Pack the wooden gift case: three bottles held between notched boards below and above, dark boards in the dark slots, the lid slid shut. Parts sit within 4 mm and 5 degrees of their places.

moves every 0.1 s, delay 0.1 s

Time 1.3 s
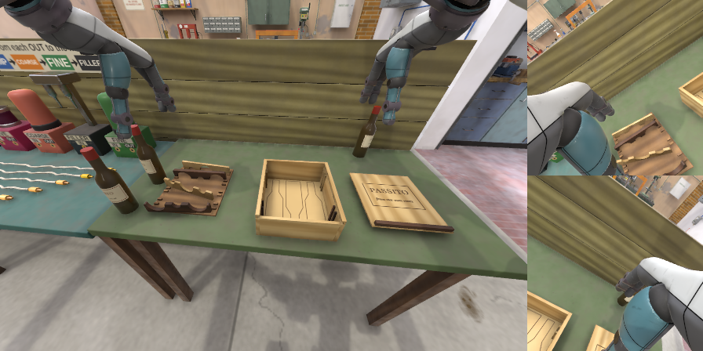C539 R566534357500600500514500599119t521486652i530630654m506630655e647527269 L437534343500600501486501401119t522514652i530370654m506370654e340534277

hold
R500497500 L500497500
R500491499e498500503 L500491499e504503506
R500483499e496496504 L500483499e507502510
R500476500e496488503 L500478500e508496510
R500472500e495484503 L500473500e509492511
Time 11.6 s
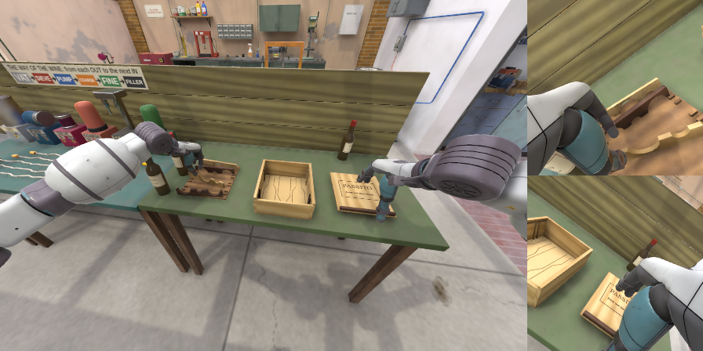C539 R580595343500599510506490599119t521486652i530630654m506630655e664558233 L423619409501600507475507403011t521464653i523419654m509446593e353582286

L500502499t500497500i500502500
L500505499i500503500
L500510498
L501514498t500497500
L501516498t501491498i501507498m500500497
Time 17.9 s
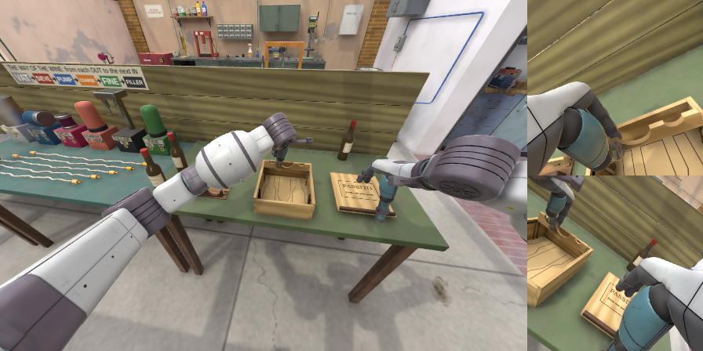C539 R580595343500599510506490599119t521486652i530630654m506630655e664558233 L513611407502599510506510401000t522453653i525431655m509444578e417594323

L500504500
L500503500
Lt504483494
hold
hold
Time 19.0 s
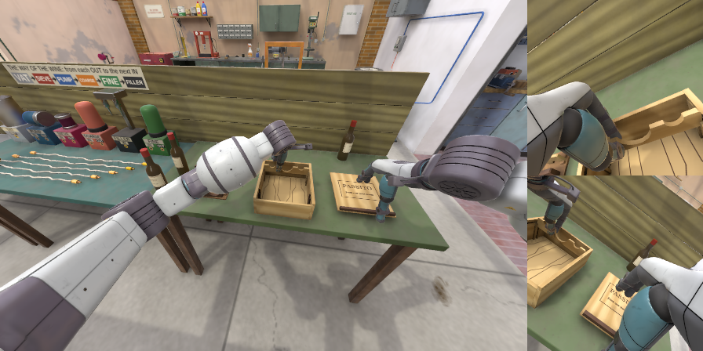C539 R580595343500599510506490599119t521486652i530630654m506630655e664558233 L513617407502599511506510401000t522453653i525431655m509444578e416597321

L500522498508500498500
L500522498509500498500e489514489
L499518498509499499500
L500515498507500499500
L501509499505500499500
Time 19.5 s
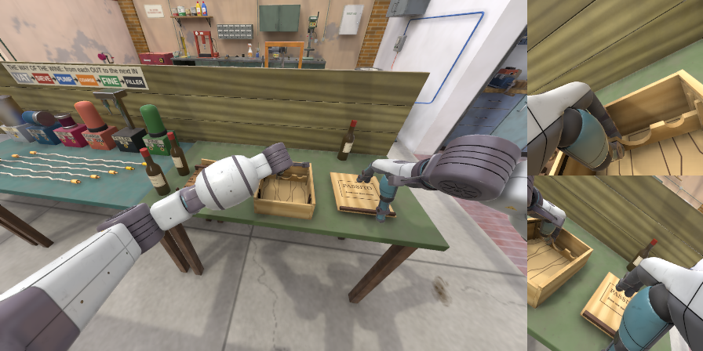C539 R580595343500599510506490599119t521486652i530630654m506630655e664558233 L513627406503597524507524403000t522452653i525431655m509444578e412604316

L500505500
hold
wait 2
Lt502492498i501509497
L500501500t499500500i500501500
Lt500501500i500499500
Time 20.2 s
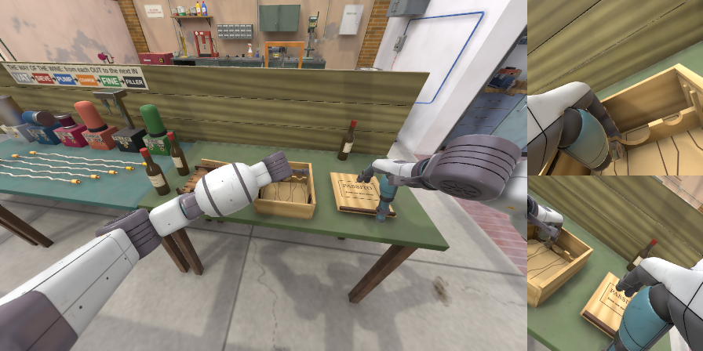C539 R580595343500599510506490599119t521486652i530630654m506630655e664558233 L514629406504596527507527404000t522453653i525430655m509444578e411605315

hold
Lt501501500
Lt501501500i500500499
Lt501505500i500495500m500500501
Lt500506500i499494500m500501506
Lm500501507
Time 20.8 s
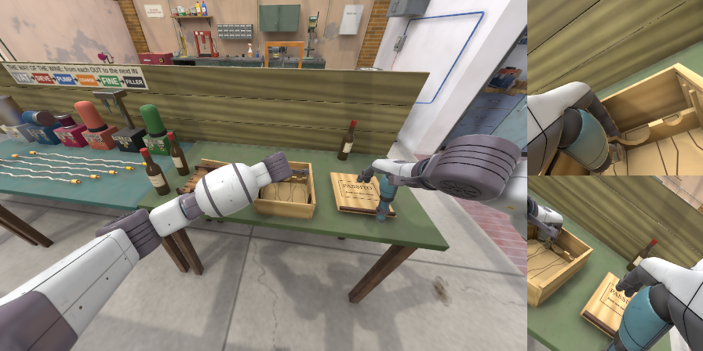C539 R580595343500599510506490599119t521486652i530630654m506630655e664558233 L514629406504596527507527404002t522457653i525426655m509444579e411605315

Li498499500m500500507
L500498500m500499505
L500494500m500500503
L500486500m500500503
L500478500499500500500m500500503
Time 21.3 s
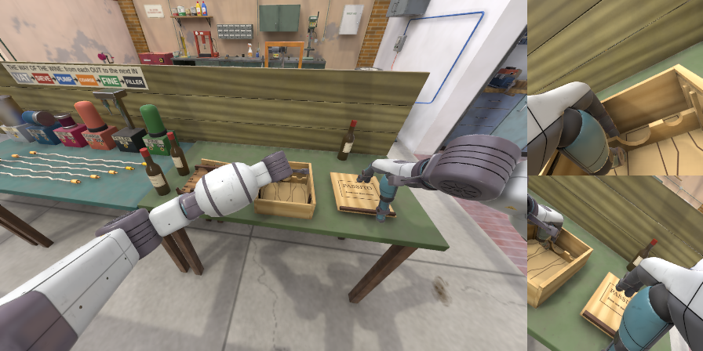C539 R580595343500599510506490599119t521486652i530630654m506630655e664558233 L514628406504596527507527404006t522460653i523423655m509445588e411604316

L500470501497500501500e503483511
L500465501494500501500m500500502e506478515
L501460502492500501500m500501502e510476517
L501460502490500502500e513476517
L501464503491500502500e513477515
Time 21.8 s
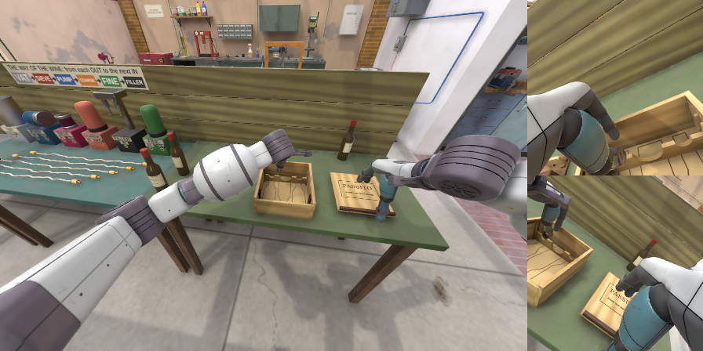C539 R580595343501599510506490599119t521486652i530630654m506630655e664558233 L514610407503598518506518402006t522460653i523423655m509445592e415594323

L500474502493500501500e509483511
L500486501
L500494500
L500499500499500500500
L500500500
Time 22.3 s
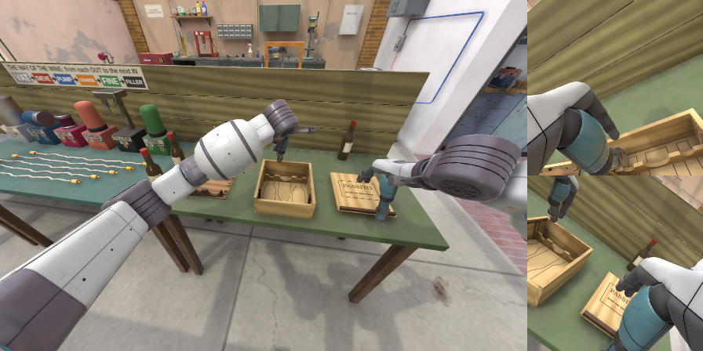C539 R580595343501599510506490599119t521486652i530630654m506630655e664558233 L514601407502599510506510401006t522460653i523423655m509445592e418589326

hold
Lt499502501i500497501m500500501
Lt499513503i500485502m499499514
Lt499527503i502473503m498488538
Lt500542500i505461500m499454555
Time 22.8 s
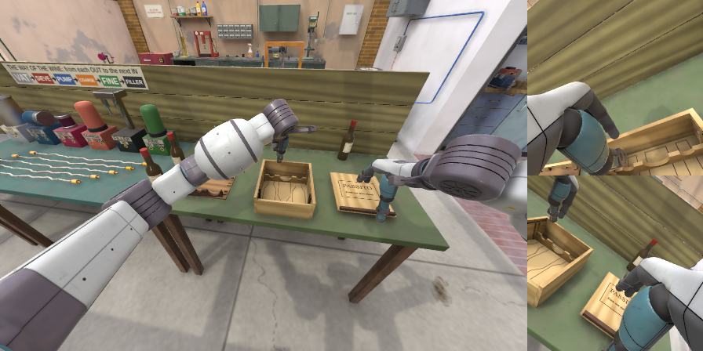C539 R580595343500599510506490599119t521486652i530630654m506630655e664558233 L514601407502600510506509401019t521469655i523413657m508446603e418589326

Lt501535497i506465496m501429543
Lt501526496i508477496m502440520
Lm502472502
Li504493498m501490499
hold
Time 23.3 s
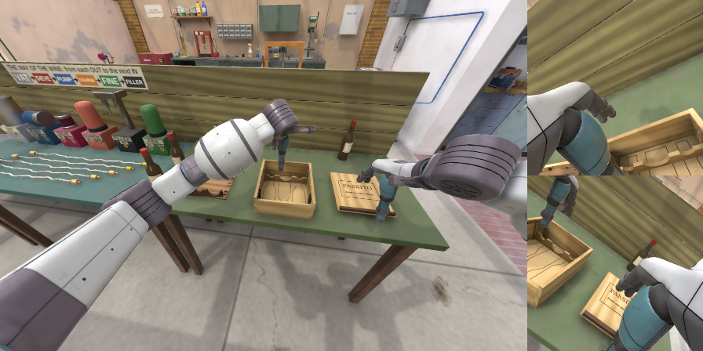C539 R580595343500599510506490599119t521486652i530630654m506630655e664558233 L514601407502600510506509401119t522513652i533374655m509373654e418589326

hold
hold
hold
L496501499t500491502i500504501m500504501
L490502498t500488502i500507501m500508501
L482503496500501500500t499486501i500509500m500511500
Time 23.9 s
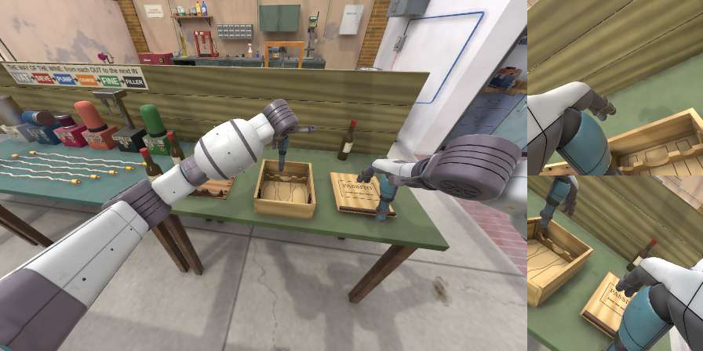C539 R580595343500599510506490599119t521486652i530630654m506630655e663558233 L512601406502600510506509401115t522509653i534375655m509372655e416590325

L476503494t499488500i500506499m500511500
L469504492t500490500i500504498m500510500
L464505491499501500500t500491500i500505499m500510500e466501487
L460507490t500490500i500507500m500511500e462500485
L458506490499501500500t500490500i500509500m500511500
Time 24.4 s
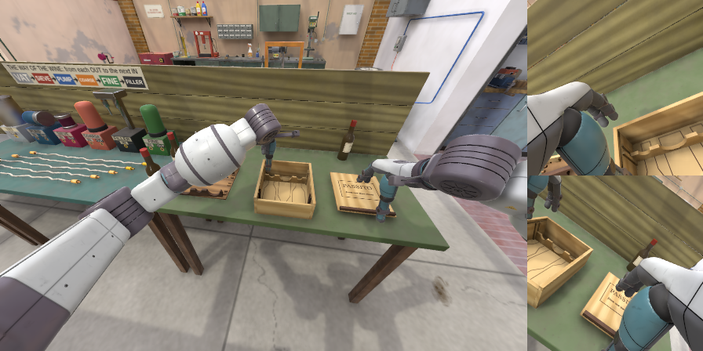C539 R580595343500599510506490599119t521486652i530630654m506630655e664558233 L497603403502600509504509401082t521491654i534387655m509390655e400591319

L457507489499501501500t500491500i500510500m500511500
L457506490498501501500t500491500i500511500m500510500
L457507490498501500500t500492500i500511500m500511500
L457507489499501500500t500492500i500511500m500511500e460495476
L456507489499501500500t500491500i500511500m500511500
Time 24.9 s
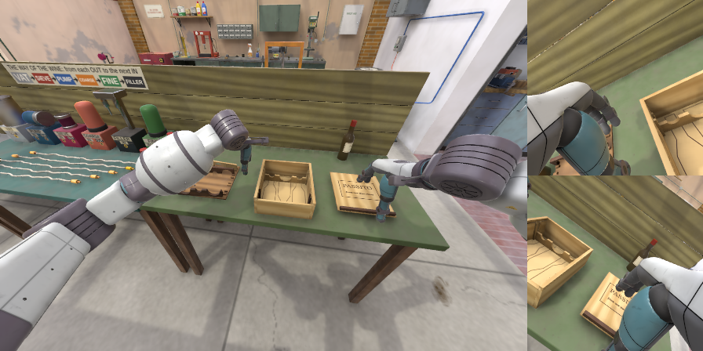C539 R580595343500599510506490599119t521486652i530630654m506630655e664558233 L475607397501600508502508400051t521477654i533403655m509407655e380591307

L456506489499501500500t500491500i500511500m500506500
L457507489499501500500t500491500i500511500m500506500
L457506490499501500500t500496500i500506500m500505500
L457507490499501500500t500499499i500502499m500502499e466487471
L457507489499501500500t500493498i500504499m500505498e466484470
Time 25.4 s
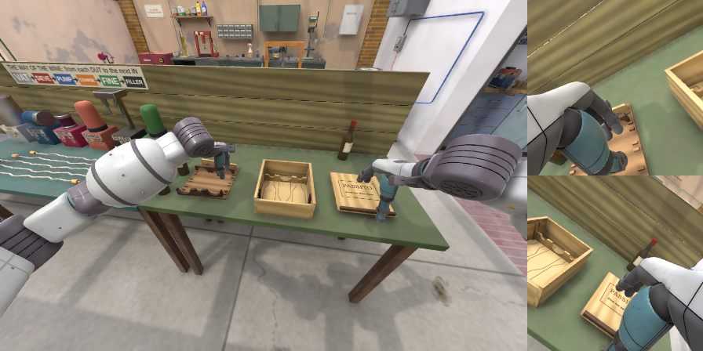C539 R580595343500599510506490599119t521486652i530630654m506630655e664558233 L452610391501600507500507400027t521466654i533418655m509419655e360587292

L458508489499501500500t500499500i500501500m500501500e469484470
L460508490499501500500e472485471
L465508492499501500500e476486474
L471510493499501500500m500499500e481487478
L478510494
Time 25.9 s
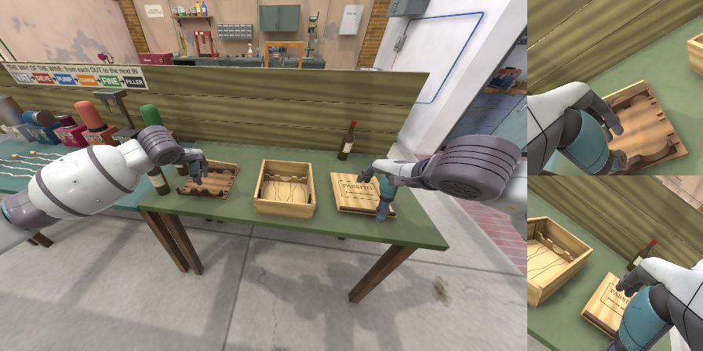C539 R580595343500599510506490599119t521486652i530630654m506630655e664558233 L431614386501600506498506400024t521464653i533420655m509420655e346579278

L484509496
L491508498
L496506499
hold
L500501500
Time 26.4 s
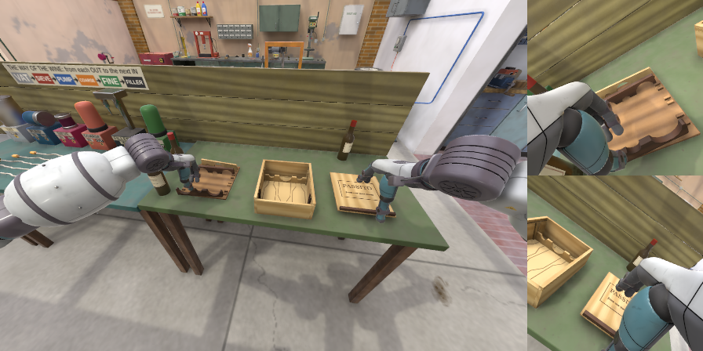C539 R580595343500599510506490599119t521486652i530630654m506630655e664558233 L425618384501600505498505400024t521465653i533420655m509420654e343578273

hold
hold
L500503500t500498500
L500507500t500494499i500502500m500502500
L500513500t500498500i500501500m500501500
L500517500t500497500i500501500m500501500
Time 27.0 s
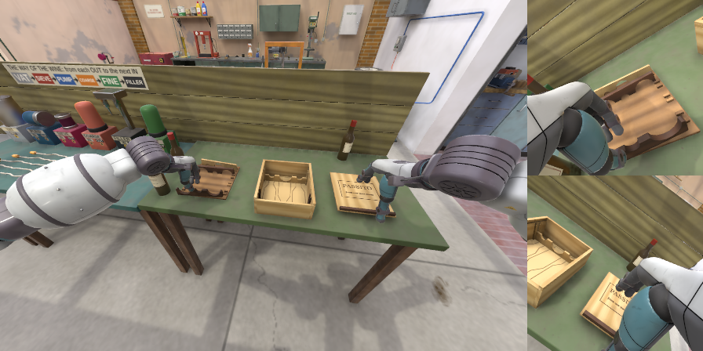C539 R580595343500599510506490599119t521486652i530630654m506630655e664558233 L425621384500600505498505400020t521461653i533421655m509421654e343579273

L500519500t500502500i500501500
L500517500
L500512500
L500508499
L500504500
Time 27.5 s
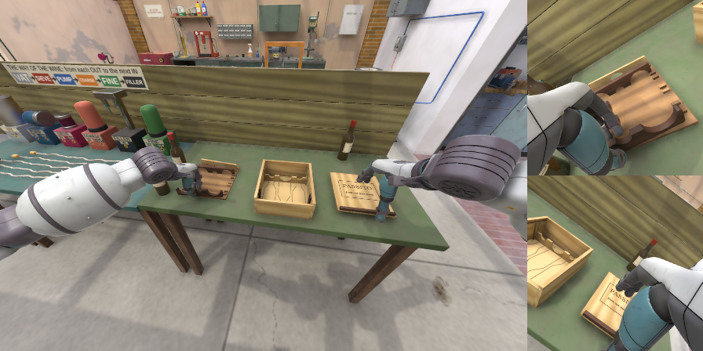C539 R580595343500599510506490599119t521486652i530630654m506630655e664558233 L425629384501600505498505400021t521463653i533422655m509421654e344581272

hold
L500500500
hold
Lt500499500i500502500m500502500
Lt500496500i500505500m500505500
hold
Lt500496500i500505500m500505500
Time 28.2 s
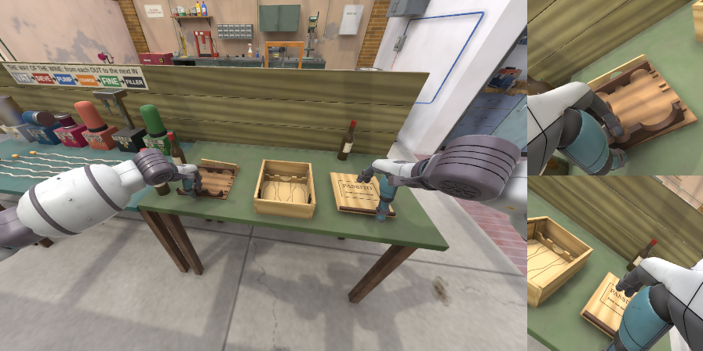C539 R580595343500599510506490599119t521486652i530630654m506630655e664558233 L425629384501600505498505400015t521461653i533425655m509424654e344582272

Lt500496500i500505500m500505500
Lt500496500i500505500m500505500
Lt500501500i500506500m500501500
Lt501494498i499503498m500502498
Lt501486495i499505497m500505497
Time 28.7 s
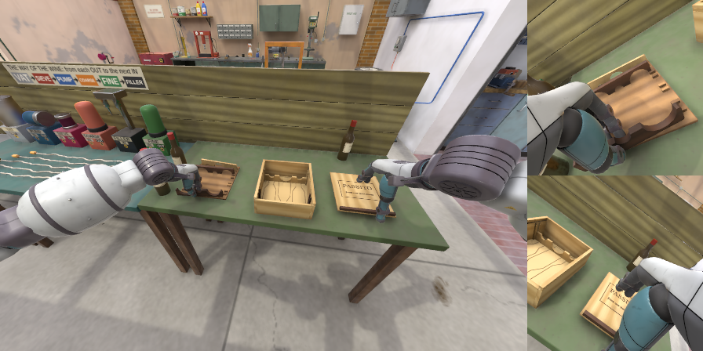C539 R580595343500599510506490599119t521486652i530630654m506630655e664558233 L425629384501600505498505400009t521459654i534431655m509429655e344582272

Lt502479493i498506497m499508496
Lt502482494
L500496500i498508497
L501492500
L504484500
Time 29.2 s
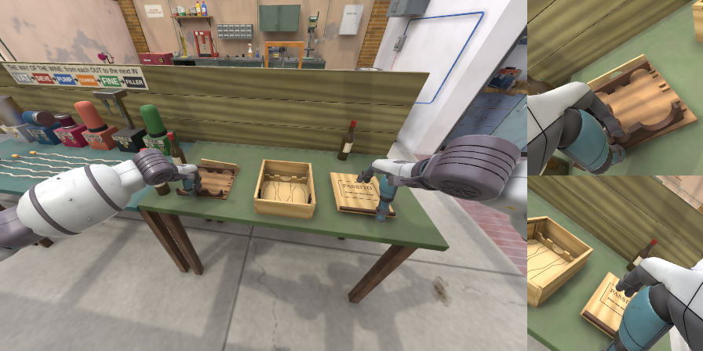C539 R580595343501599510506490599119t521486652i530630654m506630655e664558233 L425628384501600505498505400006t521456652i533430654m509429654e344581272

L510477498
L520471497
L529468496500501500500e512500520
L538469494e517503526
L544471493500502501500
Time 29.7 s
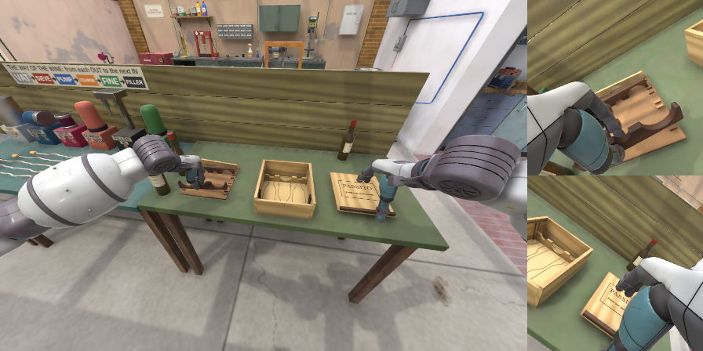C539 R580595343501599510506490599119t521486652i530630654m506630655e664558234 L435615383501600506497506400006t521456652i533430654m509429654e348581280

L549476492
L550480492499502500500
L551486492
L552490492500501500500e536510532
L554495492500501500500e538510531
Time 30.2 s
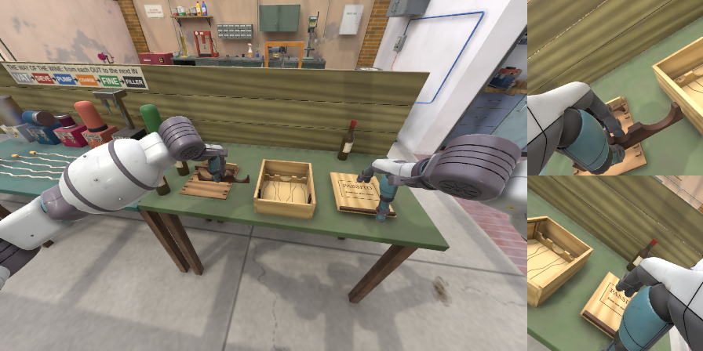C539 R580595343501599510506490599119t521486652i530630654m506630655e664558234 L461604378501600505495505400006t521456652i533430654m509429654e365588297

L555498491500502500500e541511530
L555500491e543513528
L554500491e546510527
L553500491500501500500e545509524
L552501492e544507522
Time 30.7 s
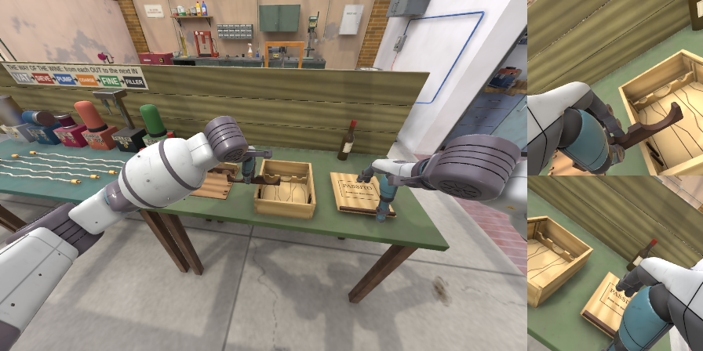C539 R580595343501599510506490599119t521486652i530630654m506630655e664558234 L489603374501600505493505400006t521456652i533430654m509429654e388594312

L547501493500501500500
L540502493500501500500
L530502495
L520503497
L512504498
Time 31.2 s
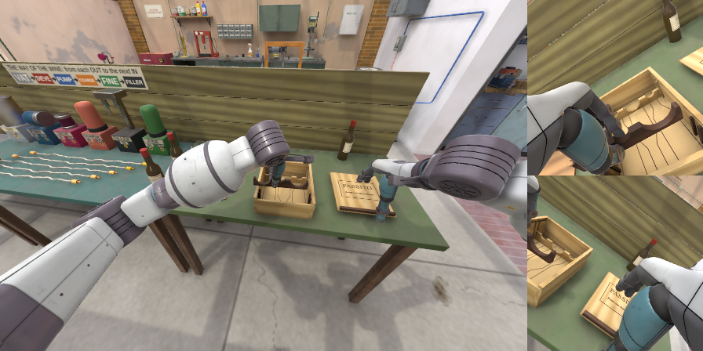C539 R580595343501599510506490599119t521486652i530630654m506630655e663558233 L510604370501600505492505400006t521456652i533430654m509429654e405596318

L506504498
hold
L500501500
hold
hold
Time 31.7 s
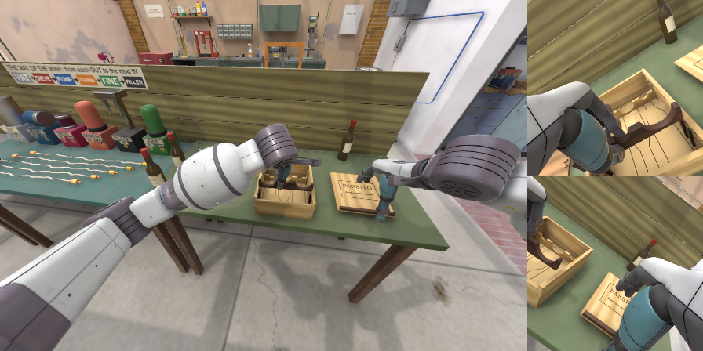C539 R580595343500599510506490599119t521486652i530630654m506630655e664558233 L513606370501600505491505400006t521456652i533430654m509429654e407597318

hold
L500500500t501484495
L500501500501501499500
L500502500501502499500
L500503499501502499500
L500506499
L500510500501501499500
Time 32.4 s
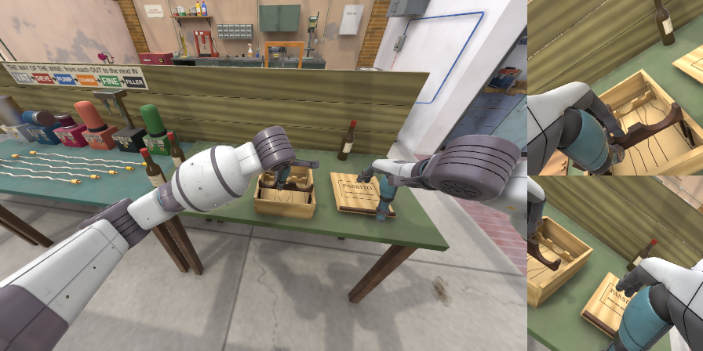C539 R580595343500599510506490599119t521486652i530630654m506630655e664558233 L513607370502600506489506401006t521456653i533430654m509429654e405598317

L500511501e495503496
L499511500e496502497
L499509500
L500508500
L500504500
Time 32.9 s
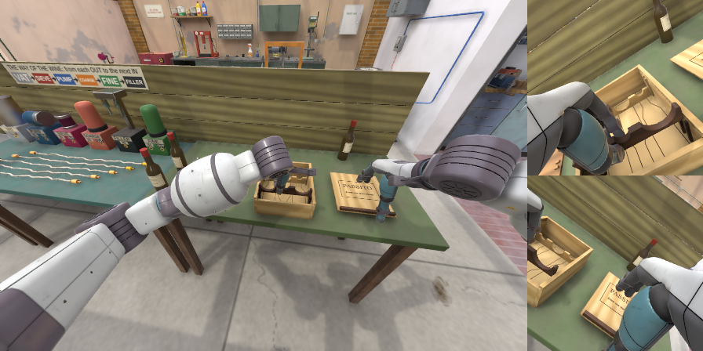C539 R580595343500599510506490599119t521486652i530630654m506630655e664558233 L513612370503600507489507401006t521456653i533430654m509429654e403600315

L500502500
L500501500
hold
hold
hold
L500502500499500500500
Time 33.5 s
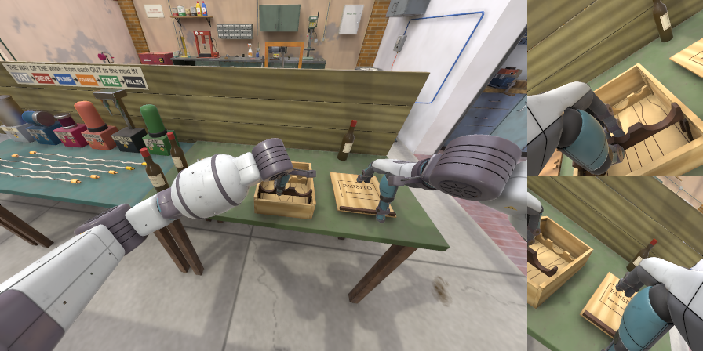C539 R580595343500599510506490599119t521486652i530630654m506630655e664558233 L513613370503600507489507401006t521456653i533430654m509429654e403601315

L500504500
L501510500497499500500
L501515500495499501500
L500518502490500502500
L500518503486500502500
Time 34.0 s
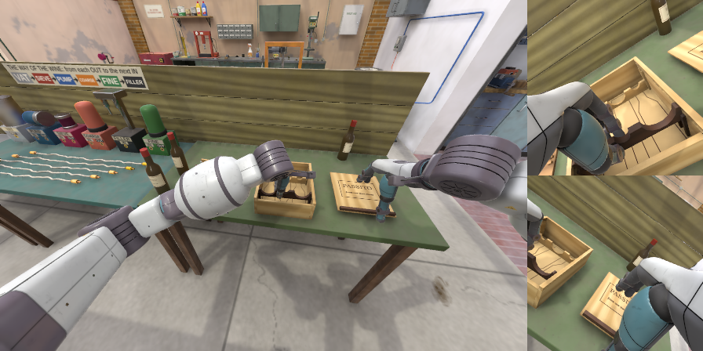C539 R580595343501599510506490599119t521486652i530630654m506630655e664558234 L513619370501600498489498401006t521456653i533430654m509429654e405602315

L501519504484500502500e511499505
L501520503485500502500
L500519503488500502500
L500516502491500501500
L500511501t501481494m500505499
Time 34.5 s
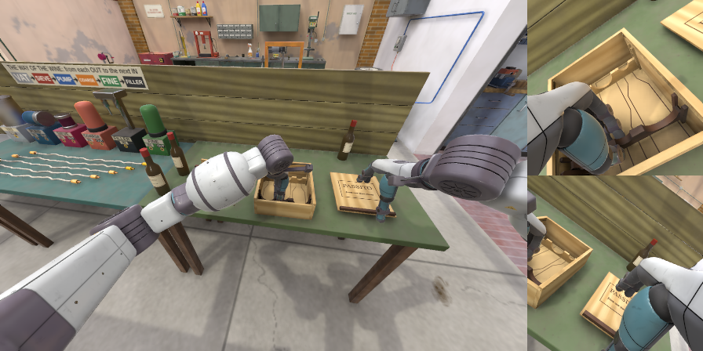C539 R580595343501599510506490599119t521486652i530630654m506630655e664558233 L513629370498597474490474404006t521458653i533431654m508431653e410603316

L500506500498500500500
hold
L500501500
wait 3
Ri501500500
Ri502500500m502500500
Ri503500500m503500500
hold
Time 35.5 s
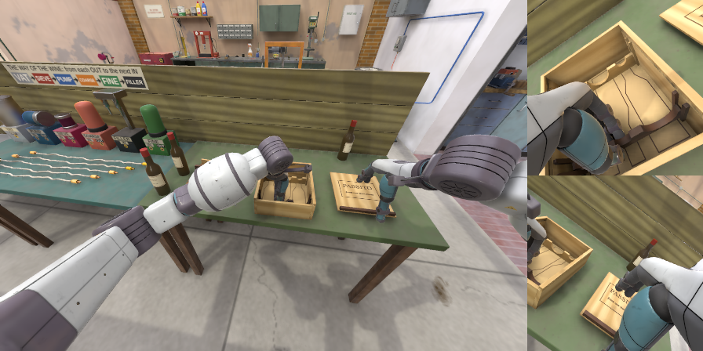C539 R580595343500599510506490599119t521486652i531629654m507630655e664558233 L513630371498596473490473404007t521458653i533431654m509431653e410604316

hold
hold
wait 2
R503500506501501502500t500503501i501494501m500497500 Lt500490497i500503499m500502499
R506500513501502504500t500506501i501490501m500493500 Lt499500500i500501500m500501500
R511500524502503508500t500509501i500489500m500490500 Lt500501500i500499500m500499500
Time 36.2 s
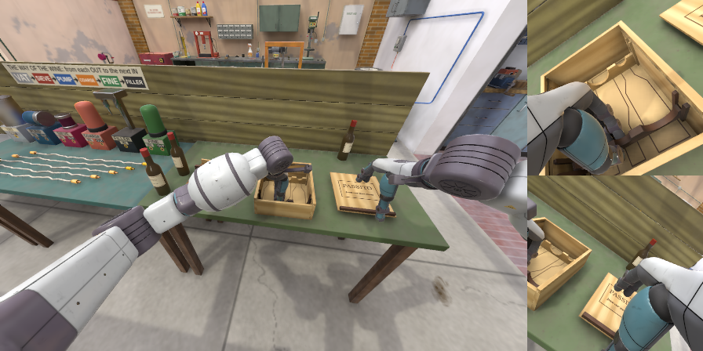C539 R581595346498599511508489599115t522489653i534623655m509627654e664558233 L513630371498596473490473404008t521459654i533431654m509430653e410604316

R516501534503504512500t500510501i500490500m500489500
R521501544505505515500t500510500i500490500m500490500 Lt500500499i500498500m500498500
R523501550506507517500t500511500i500490500m500490500
R524502553506507518500t500510500i500495500m500490500 Lt500504499i500494500m500494500
R524501553506507518500t500504500i500496500m500495500 Lm500494501
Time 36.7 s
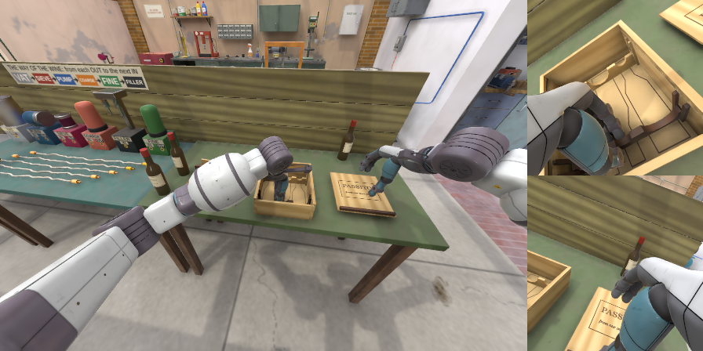C539 R591595369473594520521486597082t522506653i534607655m509610654e662563236 L513630371498596473490473404014t521461653i533428654m509427653e410604316

R524502553506507517500t500503500m500496500e493511515 Lt501502500i500495501
R525502553506508517500t500499500i501500500m501500500 Lt501499501i501497501m500498501
R524502553506508518500t500505500i500497500m500496500 L499497500
R524503553506508518500t499500500i500499500m500499500 L499494500t500499500m500499500
R524503553507508518500 L500487500
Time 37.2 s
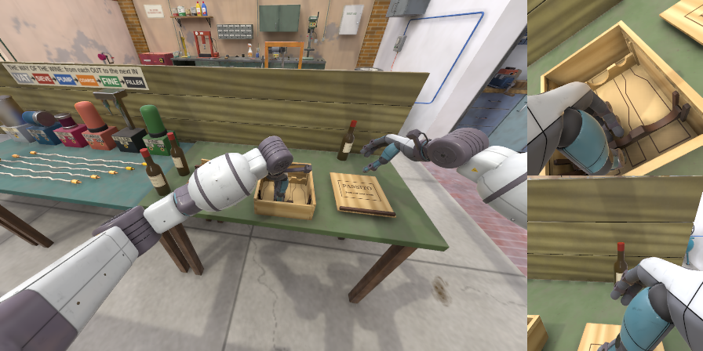C539 R602596397448579532537487592074t522510654i534604655m509605655e657570247 L513629371498596473490473404020t521463653i534422655m509422654e410603316

R524503553507508518500t500501500i500501500 L501481499502500500500
R523503553506508517500 L500472498506500499500
R523503553506508517500 L499465498510500499500
R522504552506508517500m500499500 L498461497513500498500e491487505
R521509550506508516500 L497460495515500498500e488487504
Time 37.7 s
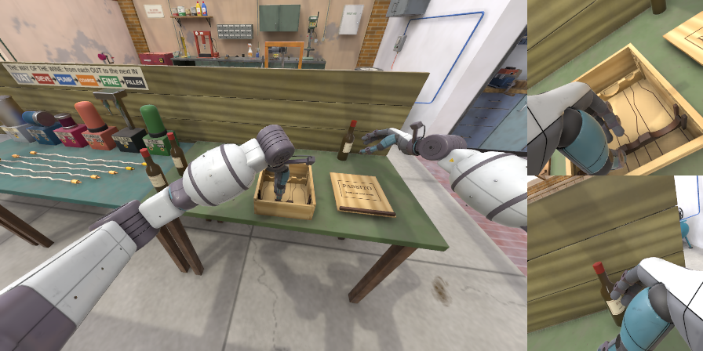C539 R614596426431555547552493585074t521511654i534605655m509606654e645580263 L513614370500599486490486402020t521463653i534422655m509422654e408599318

R518518545505507515500 L490464494515501498500e482489500
R516527539504506513500 L481470494512501498500e475490495
R512534530503505509500 L468479493508502499500e465492489
R508535522503505507500 L457485493505502499500e456492483
R505530514502504504500 L449491493502502500500e449492477
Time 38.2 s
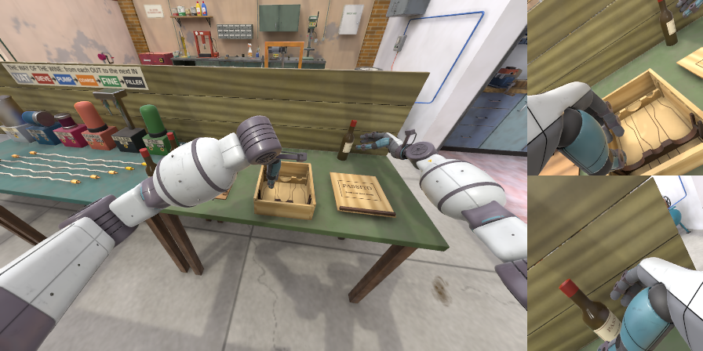C539 R621609444425537555559499580074t521511654i534605655m509605655e627591279 L500600367502600506487507401020t521463653i534422655m509422654e392593314

R503518509501502502500 L446492493501503500500e447489472
R501507504501501501500 L445493492501503500500e445487467
L444494491501503500500e446484464
R500501500500501500500 L444493492500503500500
L446493493500503500500
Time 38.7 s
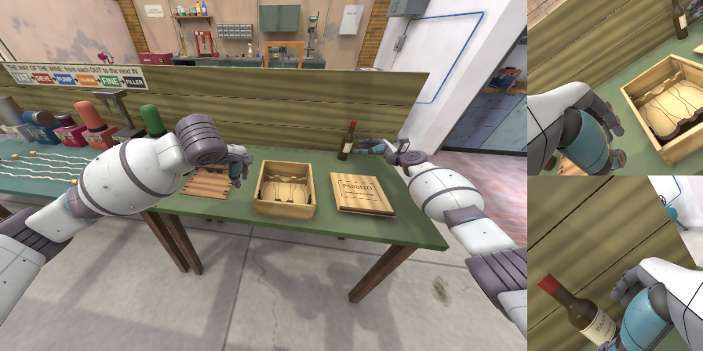C539 R622614446426534557561500579074t521511654i534605655m509605655e623594283 L471596363502600509482509402020t521463653i534422655m509422654e364586297

L452494493501502500500
L459496494501502500500
L471497496
L482498498
L492499499
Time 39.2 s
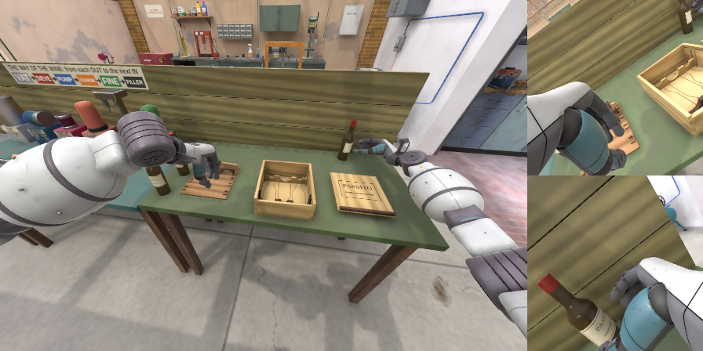C539 R622614446426534558561500579074t521511654i534605655m509605655e623594283 L452593361503599510478511403020t521463653i534422655m509422654e347577280

hold
L500500501
hold
hold
hold
R498500503t500502500i500498500m500498500
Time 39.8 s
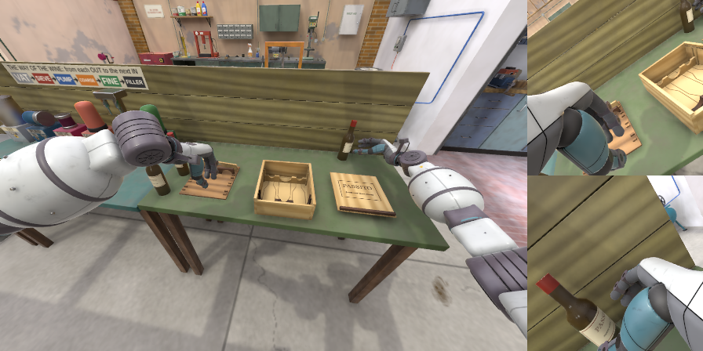C539 R622614446426534558561500579074t521511654i534605655m509605655e623594283 L452593361503599510479510403020t521463653i534422655m509422654e346577280

R495500506t500504500
R489502511t500500499i500499500m500499500
R486503515t500502500i500498500m500498500
R483504516t500499500i500499500m500499500
R483506515
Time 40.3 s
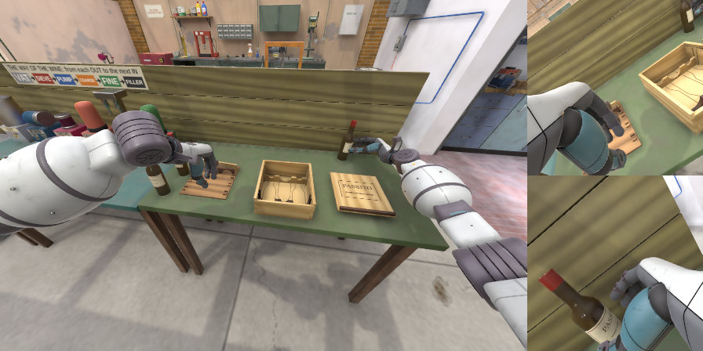C539 R616615452426534557561500579069t522513653i534602655m509603655e616593289 L452593361502599510479510403020t521463653i534422655m509422654e346577280

R486506511m500501500
R491503507
hold
hold
R501500500
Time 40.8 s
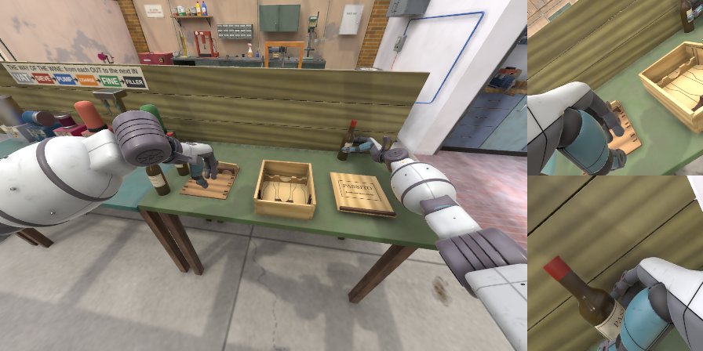C539 R612617456426534557561500579070t521513653i534603655m509603655e612592292 L452593361503599510479510403020t521463653i534422655m509422654e346577280

hold
Rt500502500i500498500m500498500
Rt500505500i500495500m500495500
Ri500495500
Rt500504500i500495500m500495500
Rt500504500i500495500m500495500
Rt500504500i500495500m500495500
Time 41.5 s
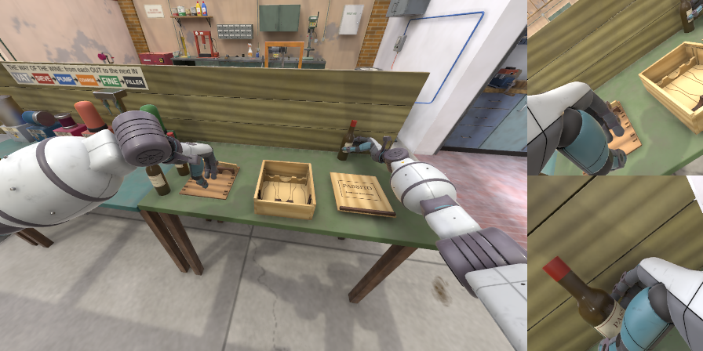C539 R612617456426534558561500579059t522518653i534596655m509597655e612592292 L452593361503599510479510403020t521463653i534422655m509422654e346577280

Rt500504500i500495500m500495500
Rt500504500i500495500m500495500
Rt500499500i500499500m500495500
Rt499500500i500499500m500499500
Rt500510499i499495499m500496499
